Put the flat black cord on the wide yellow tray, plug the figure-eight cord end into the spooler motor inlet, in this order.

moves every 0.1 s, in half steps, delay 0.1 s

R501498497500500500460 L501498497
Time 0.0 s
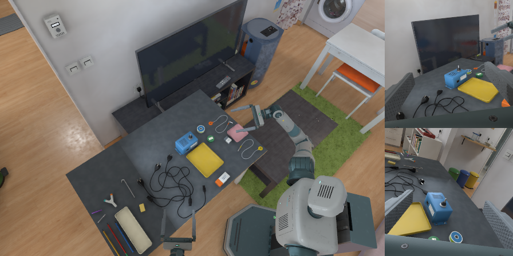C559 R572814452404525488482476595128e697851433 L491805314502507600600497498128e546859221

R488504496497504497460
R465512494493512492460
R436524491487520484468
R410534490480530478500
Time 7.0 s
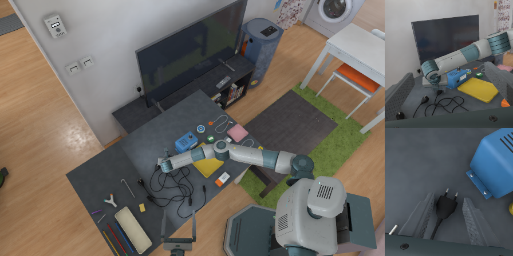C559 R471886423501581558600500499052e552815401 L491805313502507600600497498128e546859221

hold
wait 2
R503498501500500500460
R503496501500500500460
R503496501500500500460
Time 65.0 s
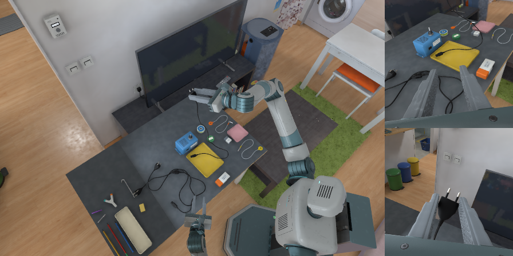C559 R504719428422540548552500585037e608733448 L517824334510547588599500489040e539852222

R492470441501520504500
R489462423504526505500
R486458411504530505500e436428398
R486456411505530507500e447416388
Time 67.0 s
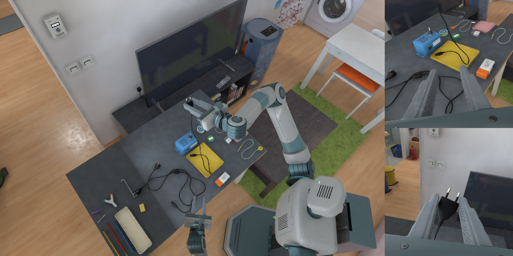C559 R499709407435535568572500569037e596711422 L517824334510547588599500489040e539852222

hold
hold
hold
hold
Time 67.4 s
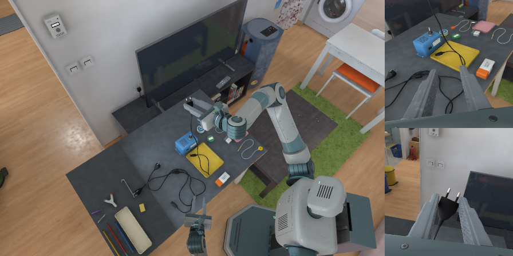C559 R499709407435535568572500569037e596711422 L517824334510547588599500489040e539852222

hold
hold
hold
hold
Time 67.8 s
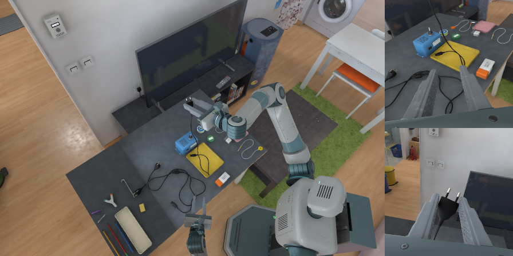C559 R499709407435535568572500569037e596711422 L517824334510547588599500489040e539852222

hold
hold
hold
hold
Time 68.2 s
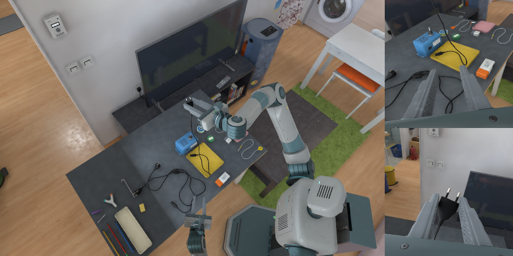C559 R499709407435535568572500569037e596711422 L517824334510547588599500489040e539852222

hold
hold
hold
hold
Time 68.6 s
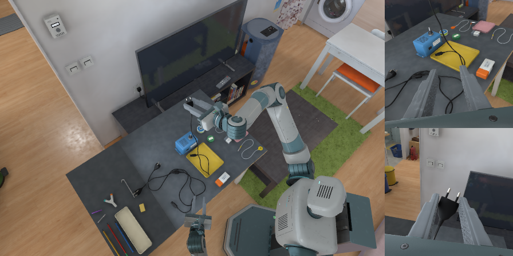C559 R499709407435535568572500569037e596711422 L517824334510547588599500489040e539852222

hold
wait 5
R509504518e512500508
R513514538497500499500e528498521
R521524565497500497500e540508542
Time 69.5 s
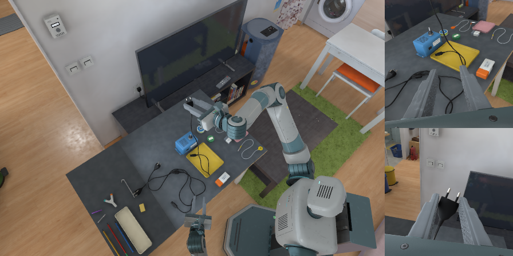C559 R499709407435535568572500569037e597711422 L517824334510547588599500489040e539852222

R527532584494500496500
R530538598493500494500
R530542602493500494500
R531544604493500494500
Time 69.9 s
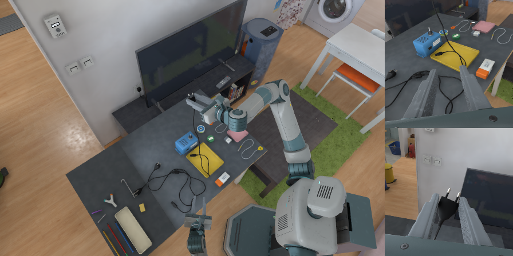C559 R503714418436538567572500569037e604713430 L517824334510547588599500489040e539852222

R530542602493502494500
R532540601e545546564
R530540598496502495500
R528534586496500495500
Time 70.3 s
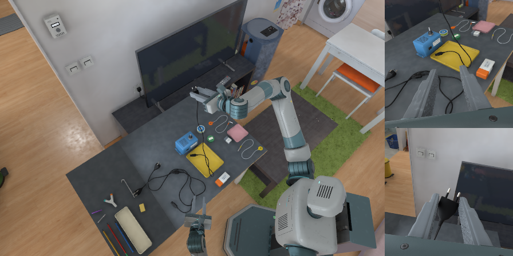C559 R508721435438542566573500569037e613722443 L517824334510547588599500489040e539852222

R522526567
R515516543497500497500
hold
R505502507
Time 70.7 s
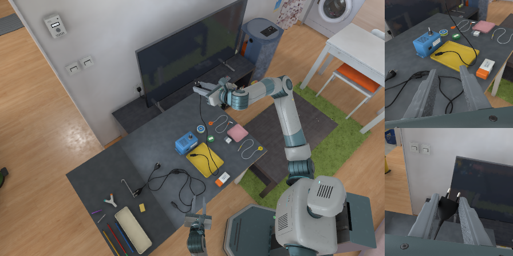C559 R511726446438545565573500569037e617727448 L517824334510547588599500489040e539852222

hold
hold
hold
hold
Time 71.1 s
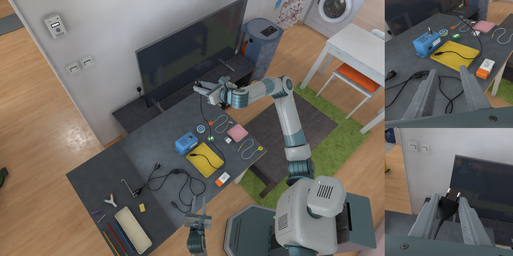C559 R511726446439545565573500569037e617727448 L517824334510547588599500489040e539852222

hold
hold
hold
hold
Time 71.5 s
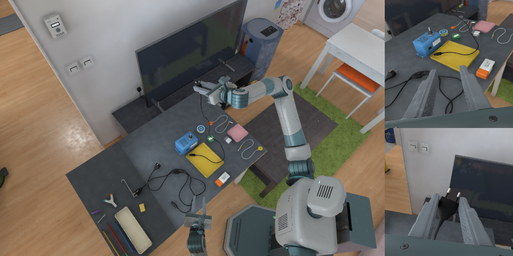C559 R511726446439545565573500569037e617727448 L517824334510547588599500489040e539852222

hold
hold
hold
hold
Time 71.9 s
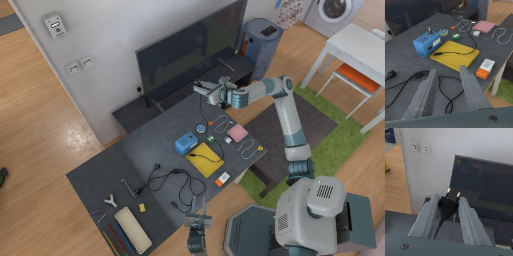C559 R511726446439545565573500569037e617727448 L517824334510547588599500489040e539852222

hold
hold
hold
hold
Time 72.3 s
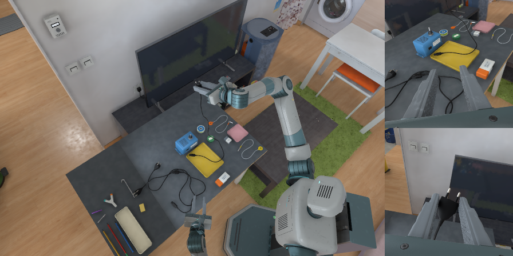C559 R511726446439545565573500569037e617727448 L517824334510547588599500489040e539852222

hold
hold
hold
hold
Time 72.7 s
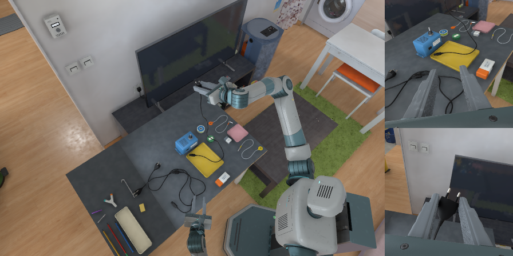C559 R511726446439545565573500569037e617727448 L517824334510547588599500489040e539852222

hold
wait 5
R487502484500496500500
R470508467499490498500
R446516446499484498500
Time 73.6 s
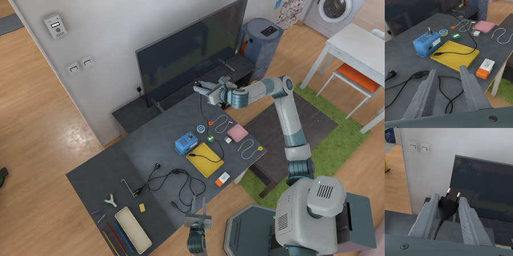C559 R510726446438545564572500569037e616727448 L517824334510547588599500489040e539852222

R431520430499480496500e452496476
R421524421497478497500e445496470
R417524417497476497500e442496467
R417526415497474497500e440500468
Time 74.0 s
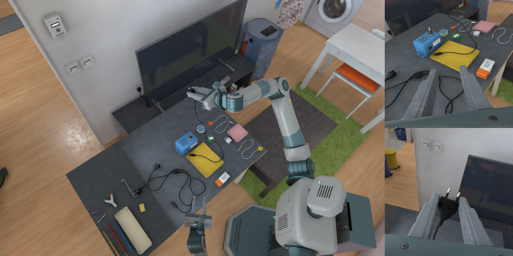C559 R501729438434547559566500575037e611726445 L517824334510547588599500489040e539852222

R420524418497474497500
R430522427497478497500
R444518440497482497500
R465510460
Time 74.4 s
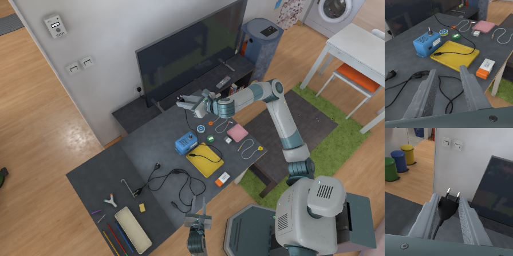C559 R488733426428549549556500583037e602726441 L517824334510547588599500489040e539852222

hold
hold
hold
hold
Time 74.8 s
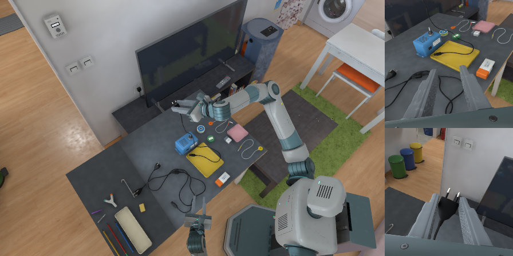C559 R484735421426550545552500585037e599727439 L517824334510547588599500489040e539852222

hold
hold
hold
hold
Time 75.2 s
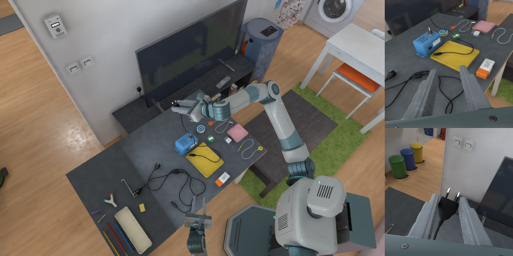C559 R484735421426550545552500585037e599727439 L517824334510547588599500489040e539852222

hold
hold
hold
hold
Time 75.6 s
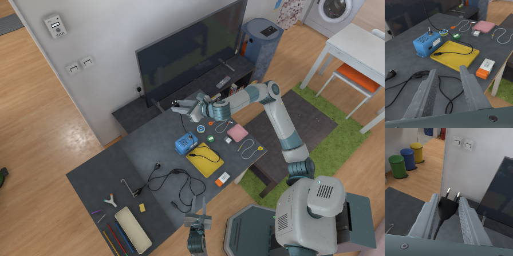C559 R484735421426550545552500585037e599727439 L517824334510547588599500489040e539852222

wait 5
R500502478
R499506455
R497512428499500498500
R497514411499500496500
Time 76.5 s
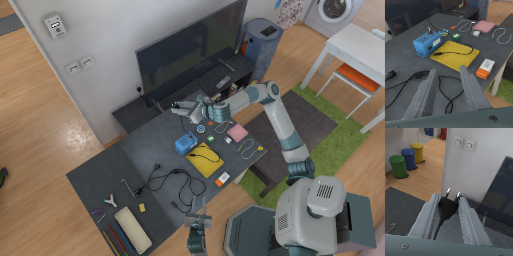C559 R483736417426550545552500585037e597726437 L517824334510547588599500489040e539852222

R494518399e457478446
R494518399499500496500
R496516409499500496500
R498512423497500497500
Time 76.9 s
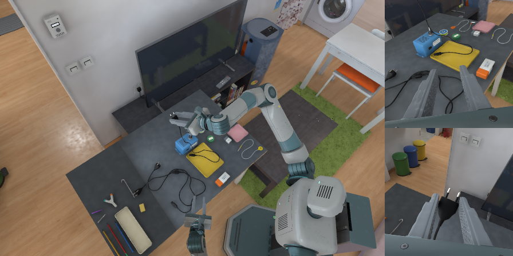C559 R482738402427552545552500585037e591722429 L517824334510547588599500489040e539852222

R500508451
R500504474
hold
hold
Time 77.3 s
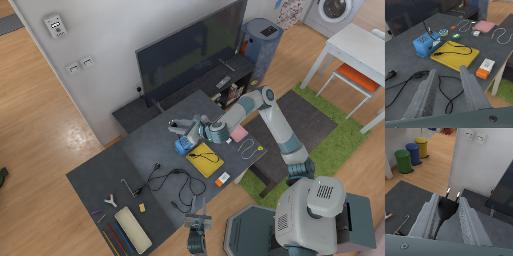C559 R481740396428553544552500585037e588722426 L517824334510547588599500489040e539852222

hold
hold
hold
hold
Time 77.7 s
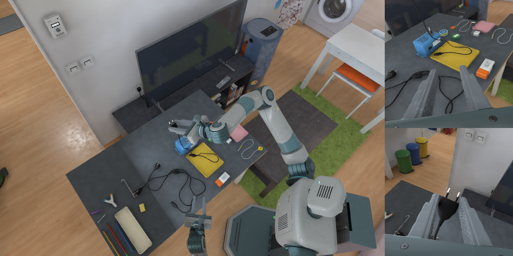C559 R481740396428553544552501585037e588722426 L517824334510547588599500489040e539852222

hold
hold
hold
hold
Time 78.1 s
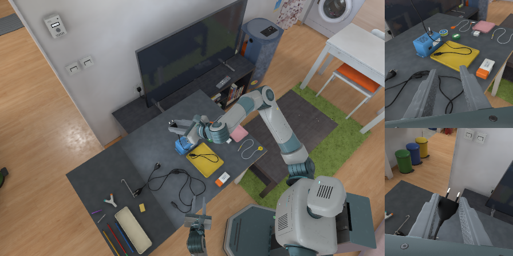C559 R481740396428553544552501585037e588722426 L517824334510547588599500489040e539852222

hold
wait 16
R522512502499500498500
R545528504498500494500
R577550510494500490500
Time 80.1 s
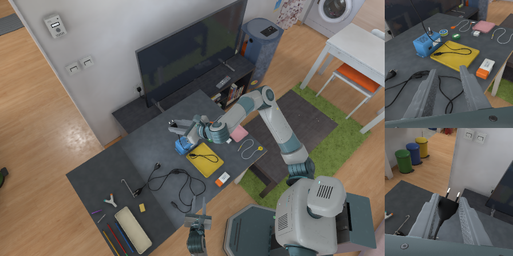C559 R481740396428553544552500585037e588722426 L517824334510547588599500489040e539852222

R602568513492500486500
R616582516492500484500e550524562
R621588519491500482500e553526563
R618590520490500480500e552530561
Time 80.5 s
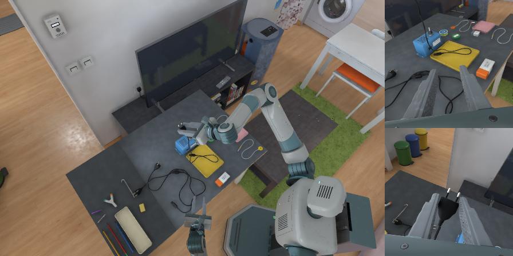C559 R496751397431559542552501585037e596725436 L517824334510547588599500489040e539852222

R611588520488500481500e549534558
R605588521488500481500e546536555
R599584523490500480500
R585576520491502482500
